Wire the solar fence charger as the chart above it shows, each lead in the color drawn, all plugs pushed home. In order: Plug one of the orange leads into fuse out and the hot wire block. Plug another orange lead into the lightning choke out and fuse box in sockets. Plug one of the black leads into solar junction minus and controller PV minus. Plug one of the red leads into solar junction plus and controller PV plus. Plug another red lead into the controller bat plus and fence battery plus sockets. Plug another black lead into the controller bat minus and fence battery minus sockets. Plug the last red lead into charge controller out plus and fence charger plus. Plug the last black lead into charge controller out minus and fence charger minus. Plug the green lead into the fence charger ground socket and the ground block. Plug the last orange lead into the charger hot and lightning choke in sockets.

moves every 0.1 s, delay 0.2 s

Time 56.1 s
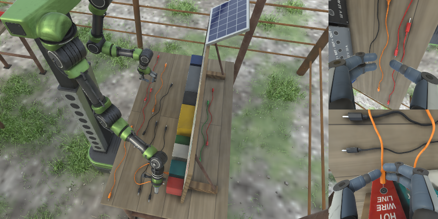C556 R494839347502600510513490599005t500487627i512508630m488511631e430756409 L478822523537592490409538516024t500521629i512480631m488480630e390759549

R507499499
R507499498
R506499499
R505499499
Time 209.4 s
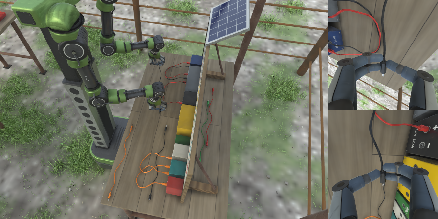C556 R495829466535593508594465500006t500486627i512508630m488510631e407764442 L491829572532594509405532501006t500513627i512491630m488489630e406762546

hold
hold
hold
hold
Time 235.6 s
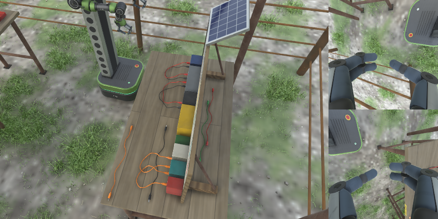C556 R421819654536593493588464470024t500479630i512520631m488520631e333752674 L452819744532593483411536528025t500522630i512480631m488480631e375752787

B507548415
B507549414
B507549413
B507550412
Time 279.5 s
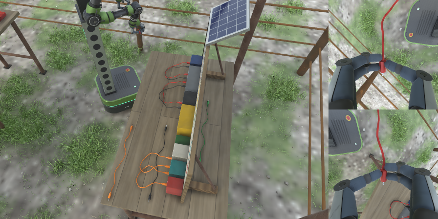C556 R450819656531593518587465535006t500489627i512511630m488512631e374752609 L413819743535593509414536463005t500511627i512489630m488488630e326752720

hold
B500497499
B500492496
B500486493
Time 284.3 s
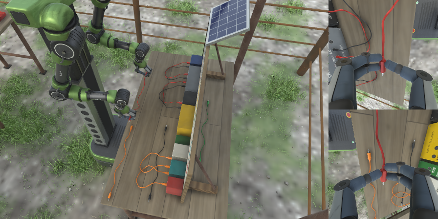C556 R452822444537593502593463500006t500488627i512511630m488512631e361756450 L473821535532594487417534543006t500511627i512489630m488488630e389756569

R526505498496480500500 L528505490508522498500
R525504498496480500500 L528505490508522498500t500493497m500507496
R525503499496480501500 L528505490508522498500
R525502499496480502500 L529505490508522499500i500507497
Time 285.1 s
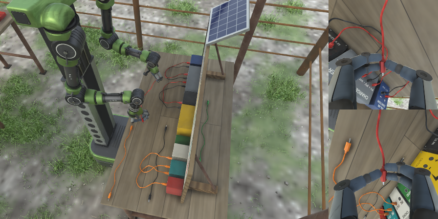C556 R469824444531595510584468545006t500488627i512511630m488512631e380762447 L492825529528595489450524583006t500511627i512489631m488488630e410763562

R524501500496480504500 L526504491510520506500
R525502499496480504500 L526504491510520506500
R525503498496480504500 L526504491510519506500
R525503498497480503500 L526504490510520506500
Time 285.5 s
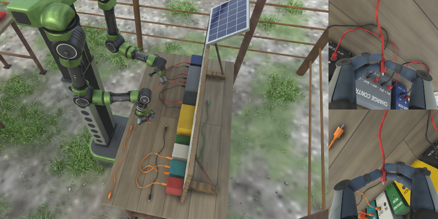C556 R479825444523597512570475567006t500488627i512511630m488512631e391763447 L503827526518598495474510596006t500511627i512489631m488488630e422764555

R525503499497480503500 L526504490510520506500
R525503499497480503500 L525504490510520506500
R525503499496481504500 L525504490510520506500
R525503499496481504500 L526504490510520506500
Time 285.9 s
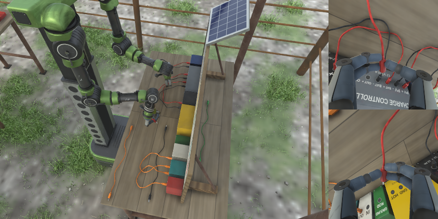C556 R488827444516598513552480583006t500488627i512511630m488512631e401764447 L513829522509600503498497600006t500511627i512489631m488488630e433763549

R526503499497480504500 L527506490510520506500
R526503499497480503500 L527509490510518506500
R525503499497480503500 L523515492507513504500
R524503499497481503500 L518520495504508502500
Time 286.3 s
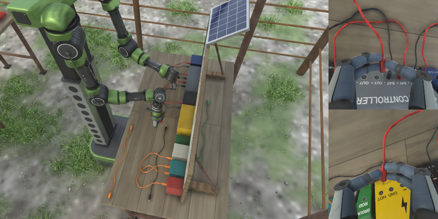C556 R496828443509599513534485593006t500488627i512511630m488512631e411763448 L521831520503599512519487597006t500511627i512489631m488488630e444760541

R520503500497484503500 L511520498
R516502500498488502500 L507516499
R509501500498492501500 L504510499
R505500500
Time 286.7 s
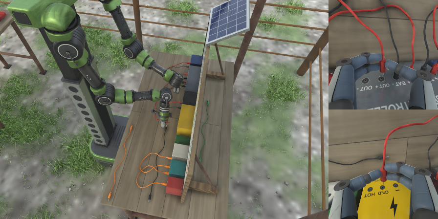C556 R504829443502599510514490598006t500488627i512511630m488512631e419762449 L527839518502599516526484595006t500511627i512489631m488488630e452758537

L500501500
hold
hold
hold
hold
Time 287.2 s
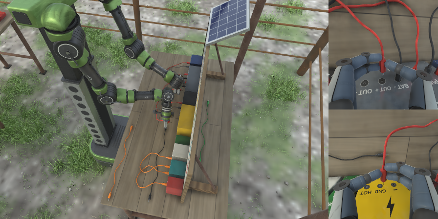C556 R505829443502600509512490599006t500488627i512511630m488512631e421761449 L527839518502599516526484595006t500511627i512489631m488488630e453757536

hold
R498499500500499500500
R498498500
L498498500
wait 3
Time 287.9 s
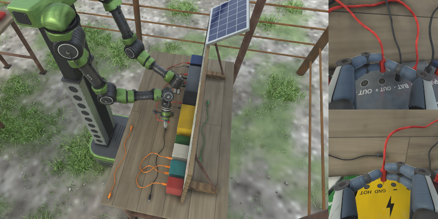C556 R505829443502600509511490599006t500488627i512511630m488512631e420761449 L527839518503599516526484595006t500511627i512489631m488488630e452757536

L504500499
L508500498
L511499498
L509499498
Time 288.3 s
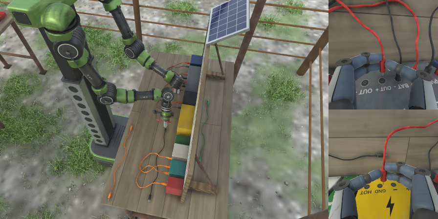C556 R505829443502600509511490599006t500488627i512511630m488512631e420761449 L529839518502599516526484595006t500511627i512489631m488488630e454757535

L508499498500501500500
L506499499
L506499499
L505499499
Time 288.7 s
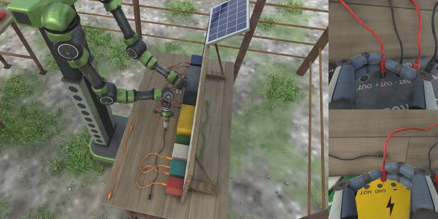C556 R505829443502600509511490599006t500488627i512511630m488512631e420761449 L532839517502599516527484595006t500511627i512489631m488487631e457755534

hold
hold
L502499500
hold
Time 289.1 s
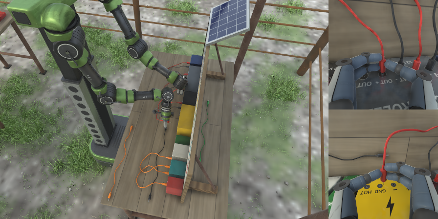C556 R505829443502600509511490599006t500488627i512511630m488512631e420761449 L533839517502599516527484595006t500511627i512489631m488487631e458754533

hold
hold
hold
L504499500t500492495i500508495m500509495
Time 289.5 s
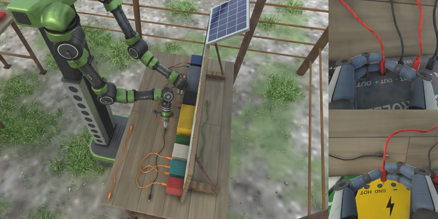C556 R505829443502600509511490599006t500488627i512511630m488512631e420761449 L533839517502599516527484595006t500511627i512489631m488487631e459754533

L508499499t500490494i500510494m500511494
L511498499
L513498498
L513498498
L513498498
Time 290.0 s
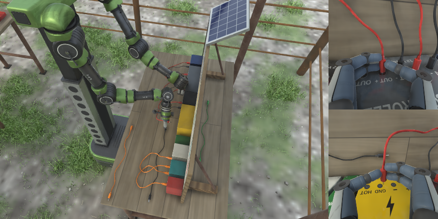C556 R505829443502600509511490599006t500488627i512511630m488512631e420761449 L535839517502599516527484595005t500510627i512489630m488487630e461753532

L511498498
hold
hold
hold
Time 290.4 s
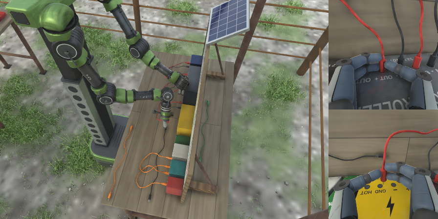C556 R504829443502600509511490599006t500488627i512511630m488512631e421761449 L535839517503599516527484595005t500510627i512489630m488487631e462752531

hold
L505499500t500492495i500509495m500509495
L500499502t500499499i500502498m500503498
L499499503t500508502i500494500m500496500
R500500501 Lt500511503i500491500m500493500
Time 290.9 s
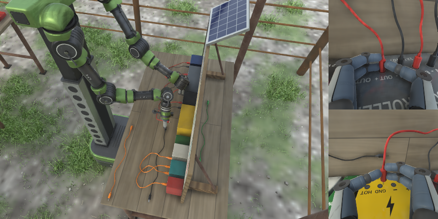C556 R505829443502600509511490599006t500488627i512511630m488512631e421761449 L535839517503599516527484595006t500511627i512489630m488487631e461753532

Lt500511503i500491500m500493500
L497497501t500506502i500493501
L493486500t500502500i500498500m500498500
L488475500499498501500
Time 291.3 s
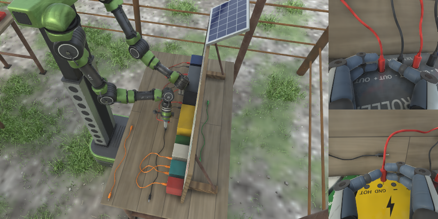C556 R505829443502600509511490599006t500488627i512511630m488512631e420761449 L535839517503599516527484595025t500521629i512479630m488480631e460753533

L484473503497492498500t500499500i500501500m500501500
L482479508495486496500i500501500
L483487511493482495500
R499499501 L485492513492481495500
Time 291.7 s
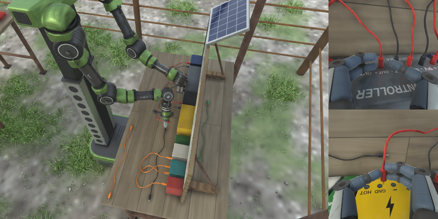C556 R505829443502600509511490599006t500488627i512511630m488512631e420761449 L531831518504599513520486597025t500521629i512479631m488480631e453757537

R502500506 L485495513491480495500
R505500513 L485495513491480494500
R507501518 L485496513492480494500
R507501520 L486495513492480494500
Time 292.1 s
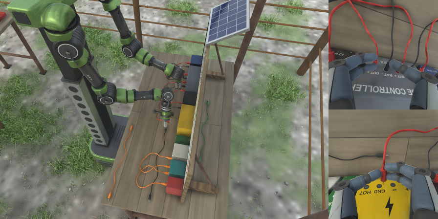C556 R506829446502600509511490599006t500488627i512511630m488512631e421761449 L525829522510599503492497600024t500521630i512480630m488480631e446760542

R507501519 L486495512492480495500
R507501519 L486495512492480494500
R507500519 L485496512492480494500
R508500519 L485496513492480494500
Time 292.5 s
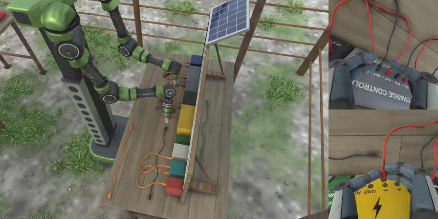C556 R509830452502600509511491599006t500488627i512511630m488512631e425760451 L521827526517598497469508595024t500521630i512480630m488480631e439762547

R508501519501500500500 L485496513492480495500
R508503518 L485495513492480495500
R508505515 L485495512492480496500
R506506511 L484495512492480496500
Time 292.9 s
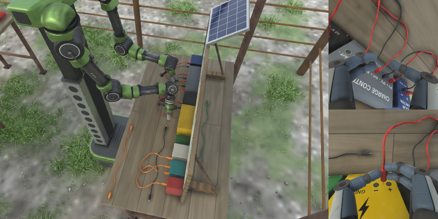C556 R511831458501600510511490599006t500488627i512511630m488512631e429759453 L516826530524597493450518585024t500521630i512480630m488480631e432763551

R505507507 L485496512492480497500
R504507504 L485496512492479497500
R504507501 L485495512492479497500
R504507500 L484495512492479496500
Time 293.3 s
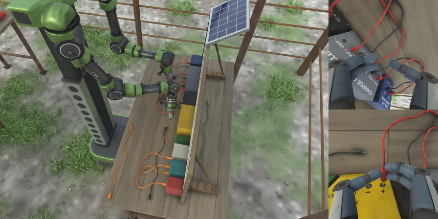C556 R514834462501599510511490599006t500488627i512511630m488512631e432758455 L511825534532594491430530565024t500521630i512480630m488480631e424764555

R503508499 L484495512492480496500
R502508499 L484496512492480497500
R502508499 L485496512492480497500
R503507499 L486496512493480497500
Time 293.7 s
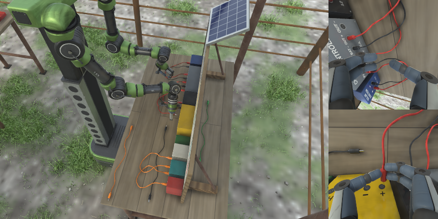C556 R515837462501599510511490599006t500488627i512511630m488512631e435757455 L506823539538592491418538542024t500521630i512480630m488480631e416764557

R503506499 L487496510494483497500
R502505499 L490497507495486498500
L493498504497491498500
L496498502
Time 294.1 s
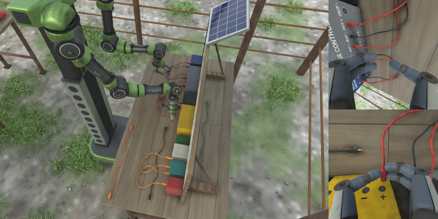C556 R516839461501599510511490599006t500488627i512511630m488512631e437756455 L502822542542590492413543524024t500521630i512480630m488480631e409763558

hold
hold
L499500500
hold
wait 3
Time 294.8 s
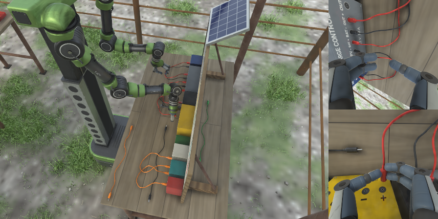C556 R516839461502599510511490599006t500488627i512511630m488512631e437756455 L501822542544590493413544520024t500521630i512480630m488480631e407762558

R502500498500501500500
R506500496
R508500496
R509499497
R507499498
R507499498
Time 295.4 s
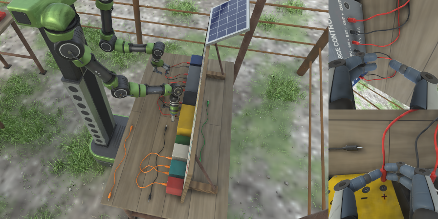C556 R519839460501599510512490599006t500488627i512511630m488512631e440754456 L501822542544590493413544520024t500521630i512480630m488480631e407762558

R505499498
R505499498
hold
hold
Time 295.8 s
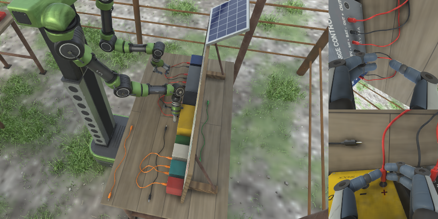C556 R521839460501599510512490599006t500489627i512511630m488512631e443753456 L501822542544590493413544520024t500521630i512480630m488480631e407762558

hold
R505499499t500508496i500492496m500490495
R509499499t500510494i500491495m500489494
R511498498
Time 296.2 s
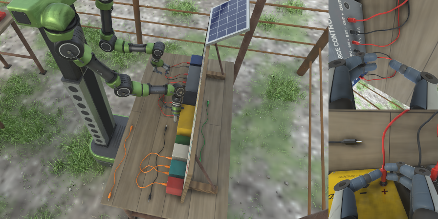C556 R521839460501599510512490599006t500489627i512511630m488512631e443752456 L501822542544590493413544520024t500521630i512480630m488480631e407762558

R513498498i500490494
R514498498
R515498498500500501500
hold
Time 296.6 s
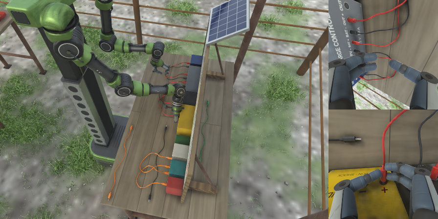C556 R523840459503600509512490599005t500489627i512511630m488512631e445751456 L501821542544590493413545520024t500521630i512480630m488480631e407762558

R514498498
hold
hold
hold
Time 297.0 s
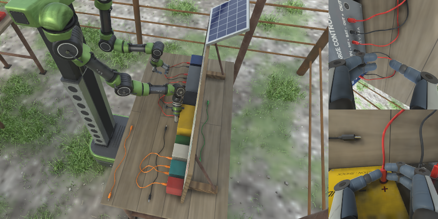C556 R524840459505599509512491599005t500489626i512511630m488512631e445752456 L501821542544589493413545520024t500521630i512480630m488480631e407762558

R506498500501500502500
R500498502500500500500t500505498i500495497m500493496
R499499502t500497501i500503499m500502498
Rt500491502i500509500m500508499
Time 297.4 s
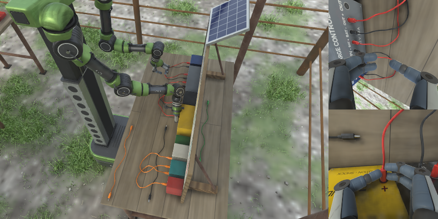C556 R524839459507599509512491599006t500489627i512511630m488512631e443753456 L501822542544590493413544520024t500521630i512480630m488480631e407762558

Rt500490503i500510501m500509500
Rt500491502i500508501
R497498502500500503500t500496501i500503500m500503500
R496498502501500504500t500499500i500501500
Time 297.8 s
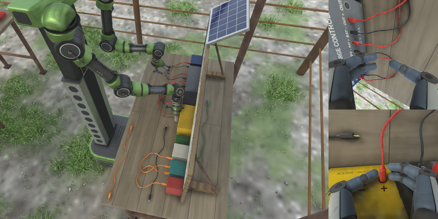C556 R524840460507599509512490599024t500479629i512519630m488520631e442753456 L502822542544590493413544520024t500521630i512480630m488480631e407762558

R495499501501500504500t500501500
R495499500501500504500
R496499500
hold
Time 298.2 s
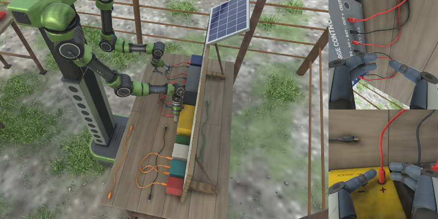C556 R522839460503600509513490599025t500478629i512520630m488520630e443752456 L502822542544590493413544520024t500521630i512480630m488480631e407762558

hold
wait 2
Rt500505500i500495500m500495500
hold
Rt500505500
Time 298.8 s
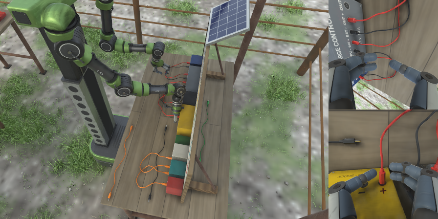C556 R522839460502600510513490599025t500479629i512520630m488520630e444752456 L501822542544590493413544520024t500521630i512480630m488480631e407762558

Rt500505500i500495500m500495500
Rt500501500i500495500m500495500
Rt500499500
Ri500495500m500495500
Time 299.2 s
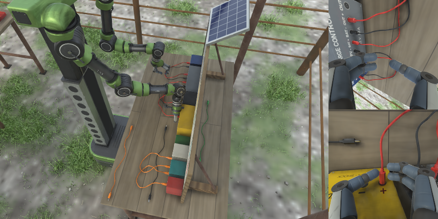C556 R522839460502600510513490599013t500484630i512514630m488514630e443752456 L501822542544590493413544520024t500521630i512480630m488480631e407762558

Ri500495500m500495500
Ri500495500m500500501
Ri500495500m500501500
Rt500503498i500499499m500498498
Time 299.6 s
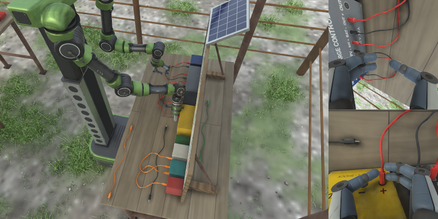C556 R522839460502600510513490599010t500483630i512509630m488510631e444752456 L501822542544590493413544520024t500521630i512480630m488480631e407762558

Rt500509495i500496497m500493496
Rt500513492i500493495m500490495
Rt500510495i500494497m500492497
hold
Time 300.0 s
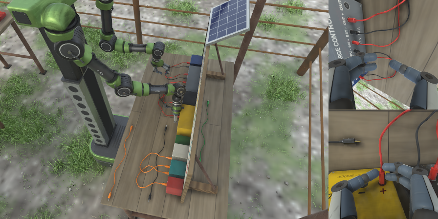C556 R522839460502600510513490599007t500485628i512507630m488509630e444752456 L501822542544590493413544520024t500521630i512480630m488480631e407762558

Rt500508496
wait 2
R501499500
R503499500
R504498500
